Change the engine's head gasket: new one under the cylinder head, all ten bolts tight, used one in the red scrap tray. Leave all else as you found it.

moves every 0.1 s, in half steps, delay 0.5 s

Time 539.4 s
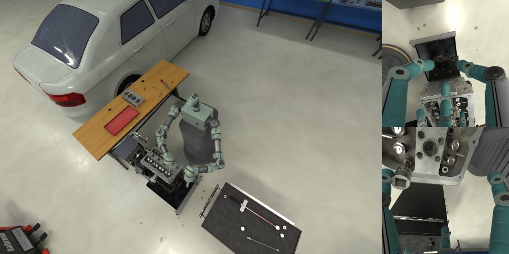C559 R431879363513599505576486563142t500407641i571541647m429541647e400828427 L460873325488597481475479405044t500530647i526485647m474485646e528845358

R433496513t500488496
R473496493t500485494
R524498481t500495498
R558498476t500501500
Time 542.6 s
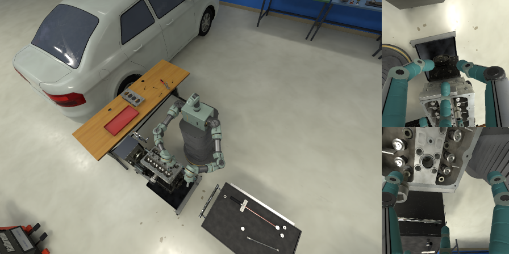C559 R424879368514599505575486564142t500415646i571541647m429541647e393828430 L459873325488597481475479405044t500530647i526485647m474485646e527845358

R474498525t500508503
R443494534t500501500
R437496537t500497499
R432496527
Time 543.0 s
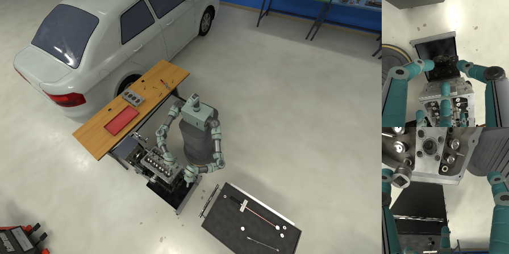C559 R432879363514599505576486564142t500407642i571541647m429541647e400828427 L460873325487597481475479405044t500530647i526485647m474485646e528845358

R435496513t500487496
R473496495t500485494
R524498481t500495498
R556498474t500501500
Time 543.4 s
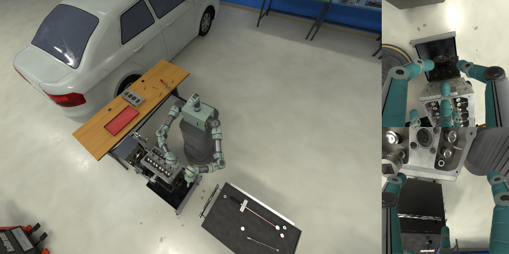C559 R434879366514599505575486565142t500425649i571541647m429541647e398828428 L461873325487597481476479405044t500530647i526485647m474485646e528845358

R564496473
R565498483t500505502
R562500496t500510505
R524500514t500514506
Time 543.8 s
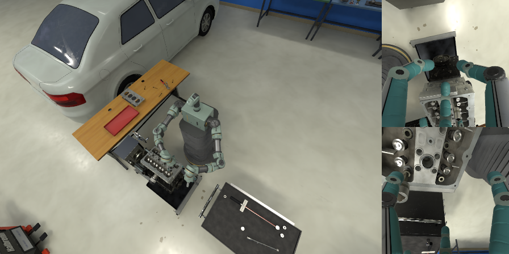C559 R424879368514599505575486564142t500416646i571541647m429541647e393828430 L459873325488597481475479405044t500530647i526485647m474485646e527845358

R474496525t500507503
R445496534t500500499
R439496535e447498528
R432498527t500493498
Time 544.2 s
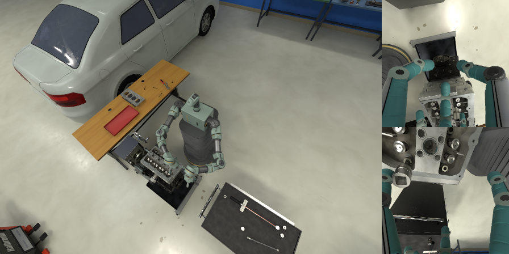C559 R432879363514599505576486564142t500408642i571541647m429541647e400828427 L460873325487597481476479405044t500530647i526485647m474485646e528845358

R429494513t500488497
R450494503t500486496
R478494500t500496498
Rt500501500
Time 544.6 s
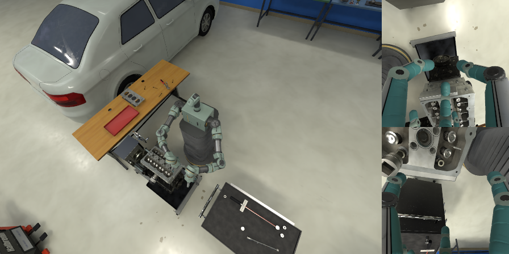C559 R434878366514599505575486565142t500424649i571541647m429541647e398828428 L461873325487597481476479405044t500530647i526485647m474485646e528845358

hold
hold
Rt500501500
hold
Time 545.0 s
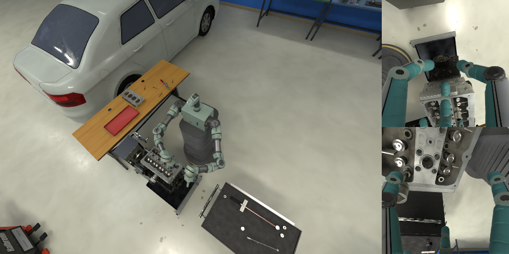C559 R422878369514599505575486564142t500416646i571541647m429541647e390828432 L460873325488597481475479405044t500530647i526485647m474485646e527845358

R510500499
R533502489
R552500478
R559498472
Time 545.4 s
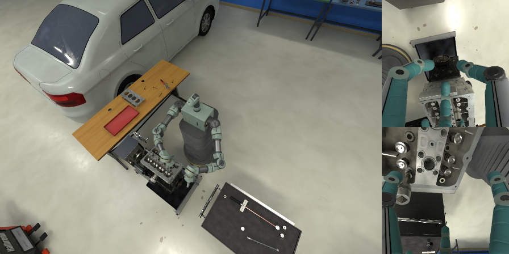C559 R422878369514599505575486564142t500417646i571541647m429541647e390827432 L460873325487597481476479405044t500530647i526485647m474485646e528845358

R558498476
R567500485
R549500503t500511505
R502498520t500512506
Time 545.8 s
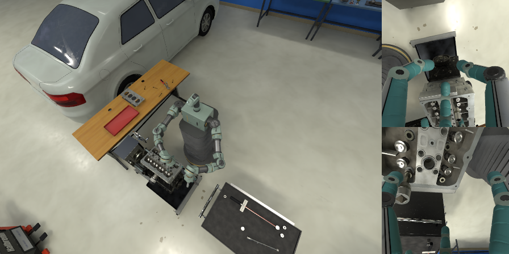C559 R424878368514599505575486564142t500418646i571541647m429541647e392828431 L460873325487597481476479405044t500530647i526485647m474485646e528845358

R457494531t500503502
R437496537t500499500
R435498533t500496498
R428496522t500490496
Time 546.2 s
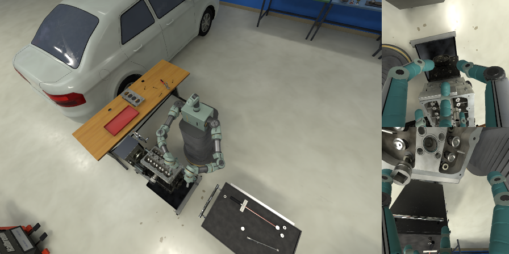C559 R435879363514599505576486564142t500413644i571541647m429541647e403828426 L460873325487597482476479405044t500530647i526485647m474485646e528845358

R450496503t500485494
R501496486t500489495
R544498477t500498499
R562496473t500502501
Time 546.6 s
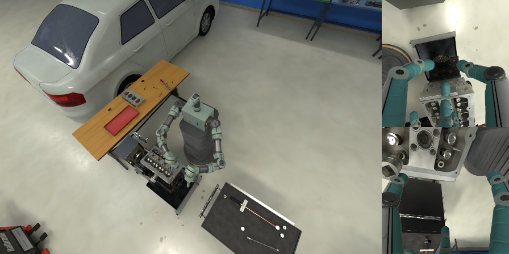C559 R432878367515599505574486566141t500429651i571541647m429541647e394828430 L461873325487597481476479405044t500530647i526485647m474485646e528845358

R560498478
R565500487t500508504
R545500503t500512506
R500500520t500512505
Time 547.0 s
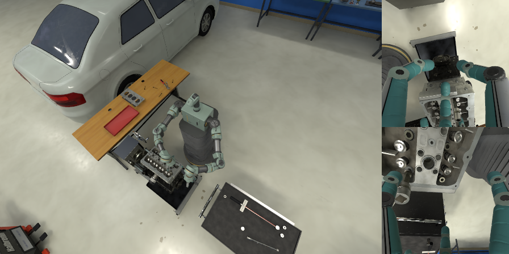C559 R423878368514599505575486564142t500416645i571541647m429541647e392828431 L459873325488597481475479405044t500530647i526485647m474485646e527845358

R457496531t500502501
R439496536t500498499
R435496531
R428496522t500490496
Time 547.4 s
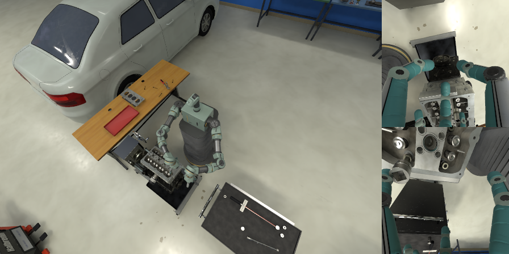C559 R433878363514599505576486564142t500410643i571541647m429541647e401828426 L460873325487597481476479405044t500530647i526485647m474485646e528845358

R448496503t500485494
R499498488t500488495
R544498477t500498500
R561496471t500502501
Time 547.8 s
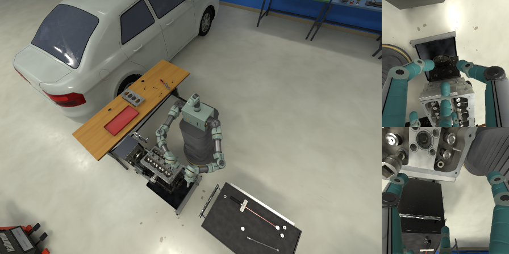C559 R433878366515599505574486565142t500426650i571541647m429541647e396828428 L461873325487597481476479405044t500530647i526485647m474485646e528845358

R562496477
R565498487t500507503
R545500503t500511505
R498498518t500511505
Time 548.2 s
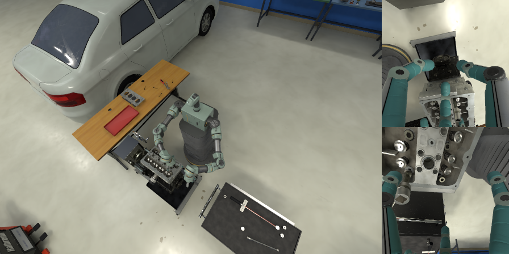C559 R424878367514599505575486564142t500415645i571541647m429541647e394828430 L459873325488597481475479405044t500530647i526485647m474485646e527845358

R455496531t500503501
R439496536t500499499
R437496533
R430496521t500490497e460496522
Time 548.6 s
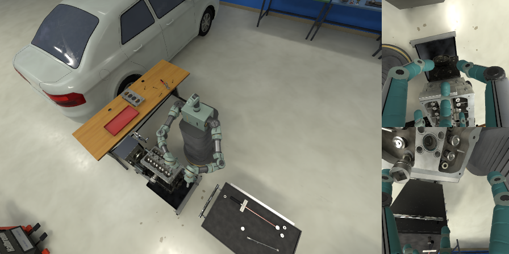C559 R435878363514599505575486564142t500415645i571541647m429541647e403828426 L460873325487597481476479405044t500530647i526485647m474485646e528845358

R448496503t500485495
R499498486t500488496
R542498478t500498499
R562498473t500502501
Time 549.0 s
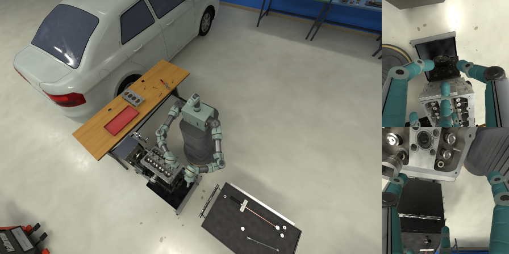C559 R432878367515599505574486566141t500429650i571541647m429541647e394828430 L461873325487597481476479405044t500530647i526485647m474485646e528845358

R560496478
R565498489t500508503
R547500503t500512505
R500500520t500513505
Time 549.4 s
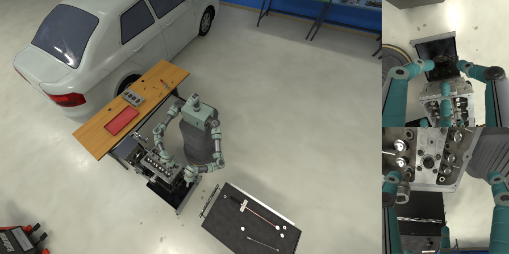C559 R425878367515599505575485564142t500415646i571541647m429541647e394827430 L459873325488597481475479405044t500530647i526485647m474485646e527845358

R457496531t500503501
R437496537t500498500
R435496531
R428496522t500489496
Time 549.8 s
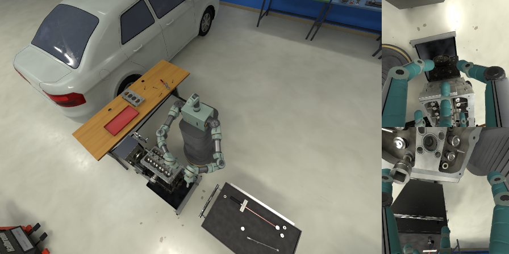C559 R435878363514599505575486564142t500414645i571541647m429541647e402827426 L460873325487597481476479405044t500530647i526485647m474485646e528845358

R437496509t500484494
R464496502t500488495
Rt500499499
Rt500503501
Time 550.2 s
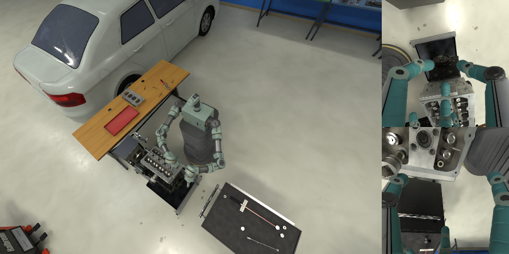C559 R433878366515599505574486565142t500427650i571541647m429541647e396828429 L461873325487597481476479405044t500530647i526485647m474485646e528845358

hold
hold
hold
R521500494
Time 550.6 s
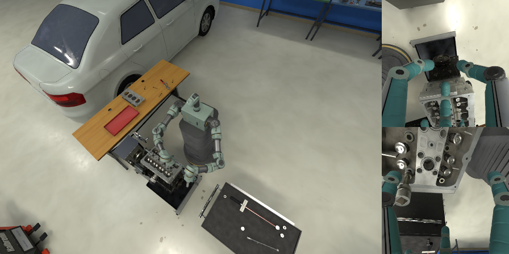C559 R422878369514599505575486564142t500415646i571541647m429541647e390828432 L459873325488597481475479405044t500530647i526485647m474485646e527845358

R545500483
R564500473
R561498471
R564498479
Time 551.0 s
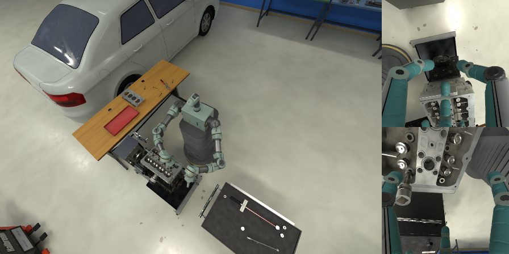C559 R422877369514599505575486564142t500418646i571541647m429541647e390828432 L460873325487597481476479405044t500530647i526485647m474485646e528845358

R564500493t500508504
R528500513t500512506
R477496527t500507503
R443494534t500501500
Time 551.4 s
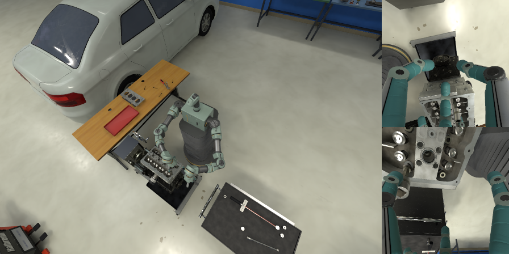C559 R428878365513599505576486563142t500413645i571541647m429541647e398827428 L460873325487597481476479405044t500530647i526485647m474485646e528845358

R437496535
R430496527t500494498
R429496513t500487496
R461496492t500484494
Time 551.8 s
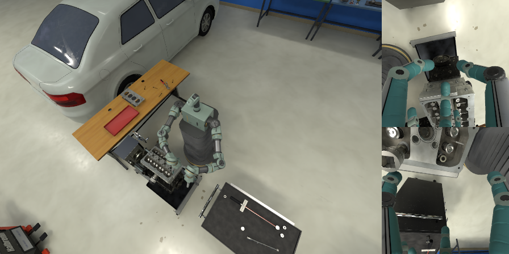C559 R436878364513599505575486564142t500419647i571541647m429541647e400828427 L461873325487597481476479405044t500530647i526485647m474485646e528845358

R510498479t500495498
R541496474t500501500
R552494474
R550494475
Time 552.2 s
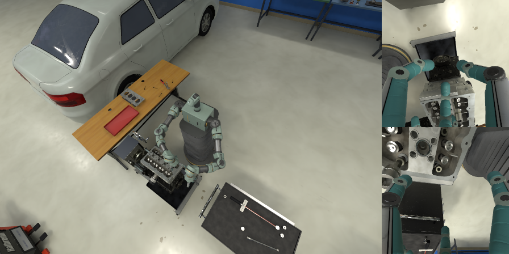C559 R427878369514599505575486565142t500425649i571541647m429541647e391828432 L461873325487597481476479405044t500530647i526485647m474485646e527845358

R552498478t500504502
R556502498t500507503
R548504521
R518502536t500501500
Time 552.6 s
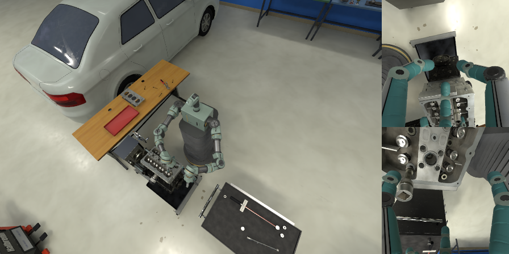C559 R426878366514599505575485564142t500416646i571541647m429541647e395828429 L460873325488597482476479405044t500530647i526485647m474485646e528845358

R480500536
R455498533e454498521
R449498531t500499500
R447498534
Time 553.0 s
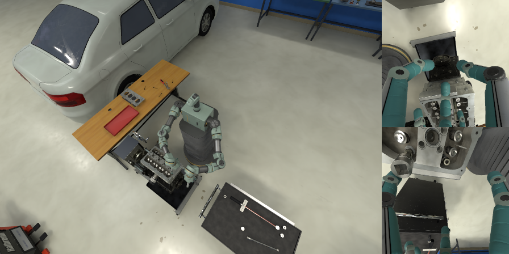C559 R436878362514599506575486564142t500418647i571541647m429541647e404828425 L460873325487597481476479405044t500530647i526485647m474485646e528845358

R443496530t500494498
R439494510t500492497
R448490485
R483490472t500499500
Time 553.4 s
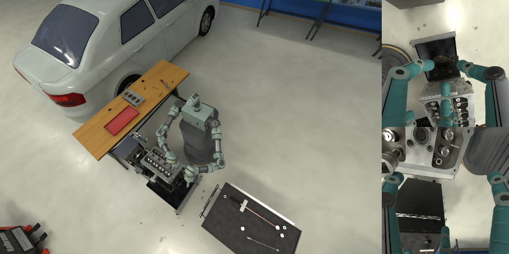C559 R434878367514599505575486565142t500422648i571541647m429541647e396827429 L460873325487597481476479405044t500530647i526485647m474485646e528845358

R521492472t500501500
R546496477
R550496477t500501500
R548498475
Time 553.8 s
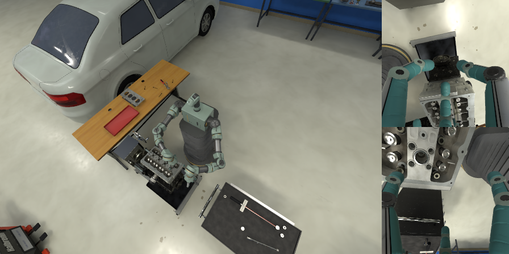C559 R426878371514599505575486564142t500418647i571541647m429541647e389827433 L460873325487597481476479405044t500530647i526485647m474485646e527845358

R554498476t500505502
R558502498t500507503
R553504523t500507503
R518504536t500501501
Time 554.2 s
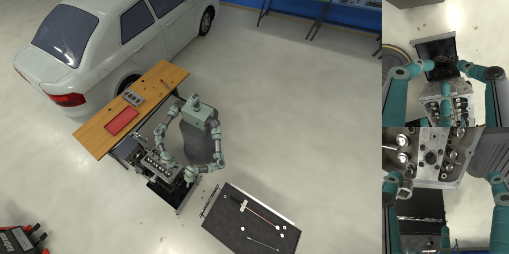C559 R426877366514599506575486564142t500417646i571541647m429541647e395827429 L460873325487597481476479405044t500530647i526485647m474485646e528845358

R480500536t500499500
R453498533
R449496531
R449498533
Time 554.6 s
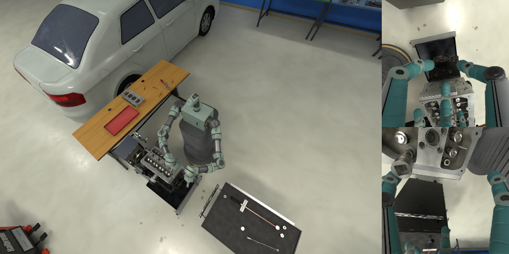C559 R434878361514599505575486564142t500418646i571541647m429541647e404827425 L460873325487597481476479405044t500530647i526485647m474485646e528845358

R445496530t500495498
R441494508t500493497
R448490485
R483490472t500499500
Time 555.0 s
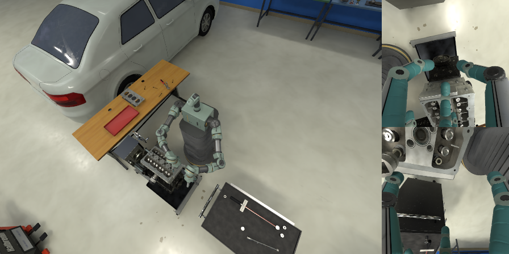C559 R434878367514599505575486565142t500421648i571541647m429541647e395828429 L460873325487597481476479405044t500530647i526485647m474485646e528845358

R521494474t500501500
R546496477
R550496477
R548496475
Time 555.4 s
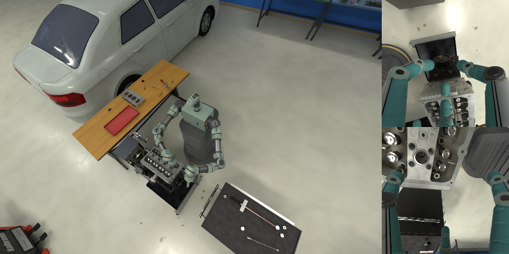C559 R424878371514599505575486564142t500418647i571541647m429541647e390828432 L460873325487597481476479405044t500530647i526485647m474485646e527845358

R554498476t500504502
R560502498t500507504
R553504523t500507503
R518502536t500502501
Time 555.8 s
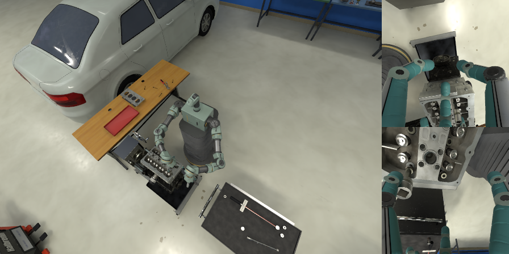C559 R426877366514599506575486564142t500417646i571541647m429541647e395827429 L460873325487597481476479405044t500530647i526485647m474485646e528845358

R480500536t500500499
R453498533t500498499
R449498531
R449498533
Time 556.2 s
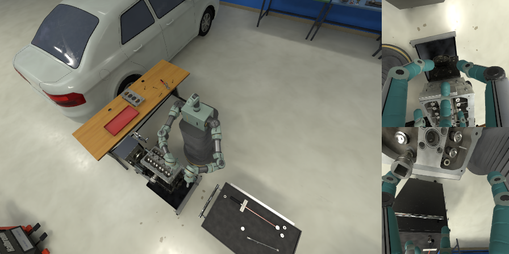C559 R434877361514599506575486564142t500417646i571541647m429541647e404827425 L460873325487597481476479405044t500530647i526485647m474485646e528845358

R445496530
R443494510t500495498
R446490488t500496498
R464490480t500499500
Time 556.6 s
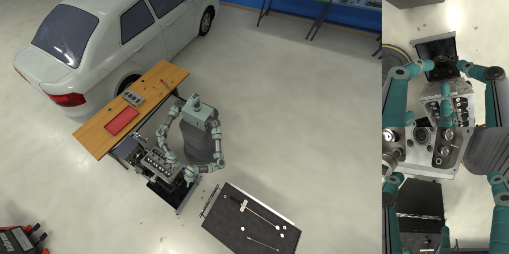C559 R434878367514599505575486565142t500421648i571541647m429541647e395828429 L460873325487597481476479405044t500530647i526485647m474485646e527845358

hold
Rt500501501
Rt500501500
hold
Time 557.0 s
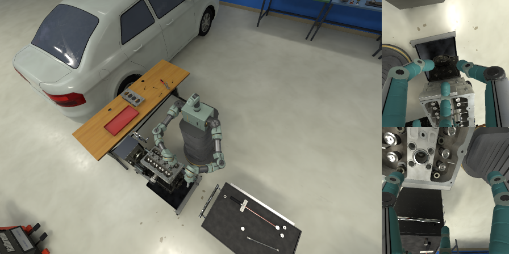C559 R426878371514599505575486564142t500418647i571541647m429541647e389828433 L460873325487597481476479405044t500530647i526485647m474485646e528845358

R497492506
R497466512
R492442523
R469446546
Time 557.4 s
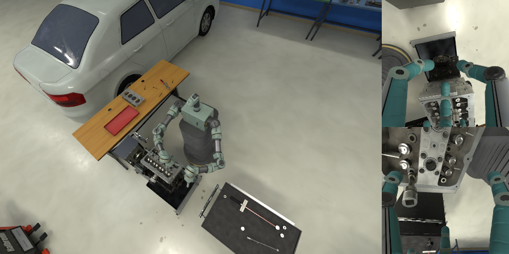C559 R421877368514599505575486564142t500417647i571541647m429541647e391828432 L460873325487597481476479405044t500530647i526485647m474485646e528845358

R441472569 L495494509500502500500
R416496583 L465494528500512498500
R411502588 L429492550499522494500
R413504588 L405492568499532492500e416498505
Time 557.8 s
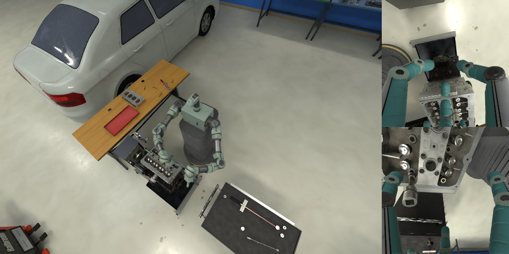C559 R421874369514599505575486564142t500418646i571541647m429541647e389825433 L460873325487597481476479405044t500530647i526485647m474485646e528845358

R413504588e426502578 L399492573497534492500e406498508
R414504585 L401492573497534494500e401498512
R414502585 L401492573497534494500e399494517
R416500585 L401490573499534494500e398494523
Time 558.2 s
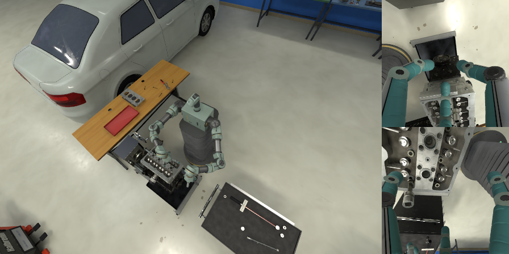C559 R413869378514599505575487564142t500418646i571541647m429541647e379823440 L459873326487597482474479406044t500530647i526485647m474485646e527844358

R420502581 L401492573499534492500
R444500558 L399492573499534492500e399482533
L407492568499532494500e405480534
L435492547500522496500
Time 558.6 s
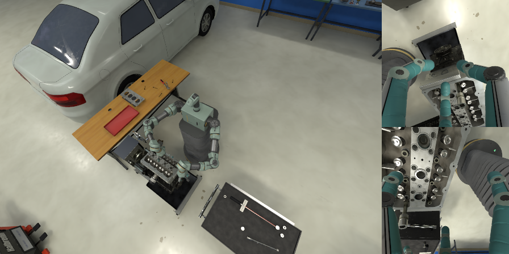C559 R396871394514599505575486564142t500418646i571541647m429541647e362824459 L440872339488598483453480414044t500530647i526485647m474485646e508843360

R504498500
hold
L506496501
hold
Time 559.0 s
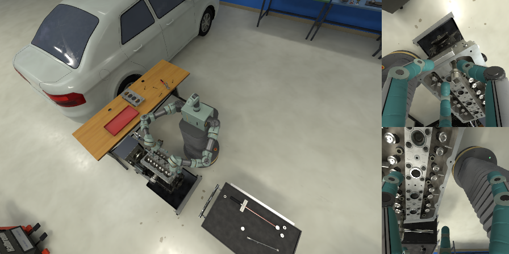C559 R384871406514599505575486564142t500418646i571541647m429541647e356825470 L425871350490598485438482424044t500530647i526485647m474485646e496841363

hold
hold
R504496502 L504498500
R506496499 L506498499
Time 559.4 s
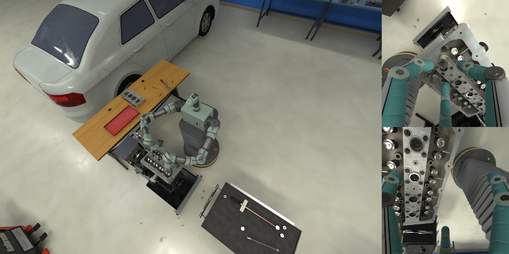C559 R383871407514599505575486564142t500418646i571541647m429541647e355825471 L416871356491599486430483430044t500530647i526485647m474485646e488838367

L508498499
hold
hold
hold
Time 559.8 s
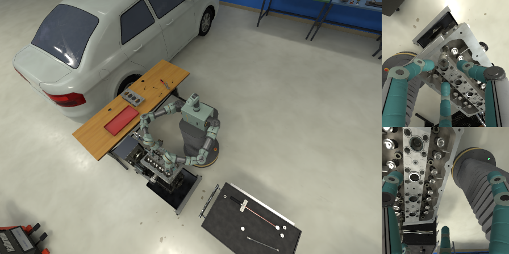C559 R383871407514599505575486564142t500418646i571541647m429541647e355825471 L416871356490599486430483430044t500530647i526485647m474485646e488838367

L502510500
L504522498
L504534498
L506534499
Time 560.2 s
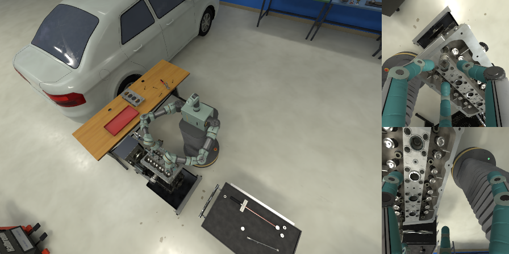C559 R383871407514599505575486564142t500418646i571541647m429541647e355825470 L417871355490599486430483430044t500530647i526485647m474485646e488838366

L506534499
L506532499
L504522500
hold
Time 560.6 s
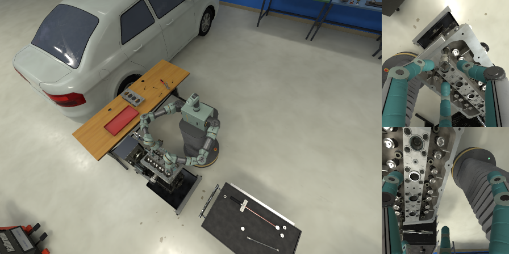C559 R383871407514599505575486564142t500418646i571541647m429541647e355825470 L417874355490599486430483430044t500530647i526485647m474485646e488841366

hold
hold
Lt500495500i496502500m503502500
Li495503500m504502500
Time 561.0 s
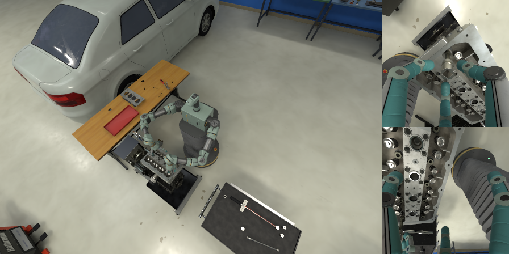C559 R383871407514599505575486564142t500418646i571541647m429541647e355825470 L417880355490599486430483430044t500530647i526485647m474485646e489846367

Lt500495500i495503500
Lt500495500i495503500m504502500
Lt500495500i495503500m504502500
Lt500499500i495503500
Li495503499m504502500
